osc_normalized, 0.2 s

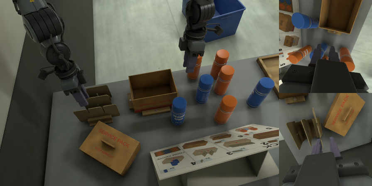R 631 -336 187, 24 9 -97, 97 0 24, 26. L 571 61 191, 24 -14 -96, -97 0 -24, 26. Base. Camera 1050 -126 819, -54 -1 -84, 14 98 -10

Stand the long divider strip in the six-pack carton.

[-0.006, -0.082, -0.097, -0.003, 0.111, 0.000, 0.46, 0.000, 0.000, 0.000, 0.000, 0.000, 0.000, 0.45, 0.000, 0.000, 0.000]
